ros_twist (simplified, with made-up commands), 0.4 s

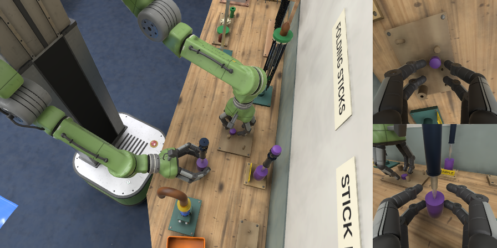R 519 -37 47, 76 57 -31, 60 -80 0, 44, tips 18 -30 147, 18 30 147, -18 25 145, -18 -25 146. L 557 150 31, 0 0 -100, -100 4 0, 33, tips 18 25 147, 18 -24 146, -18 -25 147, -18 25 147. Base. Camera 633 -322 832, -26 43 -87, 88 48 -2

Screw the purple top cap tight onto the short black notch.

right_twist: {linear: {x: -0.002, y: 0.001, z: 0.048}, angular: {x: 0.01, y: -0.03, z: 0.02}}
right_gripper: {position: 0.045}
right_thumb: {thumb_x: 0.000, thumb_y: 0.000, thumb_z: 0.000}
right_index: {index_x: 0.000, index_y: 0.000, index_z: 0.000}
right_middle: {middle_x: 0.000, middle_y: 0.009, middle_z: 0.003}
right_ring: {ring_x: 0.000, ring_y: -0.009, ring_z: 0.002}
left_twist: {linear: {x: 0.001, y: 0.000, z: -0.014}, angular: {x: 0.00, y: 0.00, z: 0.00}}
left_gripper: {position: 0.032}
left_thumb: {thumb_x: 0.000, thumb_y: 0.000, thumb_z: 0.000}
left_index: {index_x: 0.000, index_y: 0.000, index_z: 0.000}
left_middle: {middle_x: 0.000, middle_y: 0.000, middle_z: 0.000}
left_ring: {ring_x: 0.000, ring_y: 0.000, ring_z: 0.000}
cmd_vel: {linear: {x: 0.000, y: 0.000}, angular: {z: 0.000}}
